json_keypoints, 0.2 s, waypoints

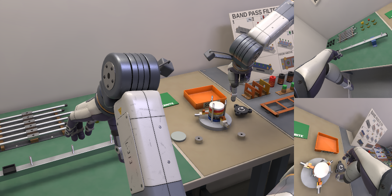R 485 -145 105, -3 -2 -100, 58 -82 0, 38, tips 15 11 124, 15 83 126, 6 44 74, -10 40 66, -22 39 59. L 438 445 241, 0 0 -100, -100 0 0, 96, tips 15 12 123, 21 -106 124, 4 -106 125, -13 -107 122, -28 -104 102. Base. Camera -7 771 665, 61 -62 -50, -72 -70 -1
{"right": {"points": [488.8, -142.0, 225.2, 468.3, -121.1, 105.3, 501.5, -168.1, 105.3], "thumb": [14.8, 10.6, 124.5], "index": [15.1, 82.8, 125.5], "middle": [6.0, 43.7, 74.0], "ring": [-9.8, 40.2, 65.9], "little": [-21.5, 39.4, 59.0]}, "left": {"points": [438.1, 445.2, 361.5, 380.1, 445.3, 241.5, 496.1, 445.3, 241.5], "thumb": [15.0, 12.0, 123.1], "index": [21.1, -105.7, 124.2], "middle": [4.0, -106.2, 125.3], "ring": [-12.5, -106.9, 121.5], "little": [-28.1, -104.4, 102.2]}, "base": [0.0, 0.0, 0.000]}

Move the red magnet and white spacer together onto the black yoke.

{"right": {"points": [508.2, -96.4, 244.8, 484.0, -78.1, 125.1, 517.8, -125.2, 125.1], "thumb": [14.8, 10.4, 124.4], "index": [15.1, 83.0, 125.6], "middle": [6.0, 43.7, 73.9], "ring": [-9.8, 40.1, 66.2], "little": [-21.3, 39.3, 58.7]}, "left": {"points": [438.2, 445.6, 361.4, 380.2, 445.6, 241.4, 496.2, 445.6, 241.4]}, "base": [-0.1, -0.1, 0.000]}
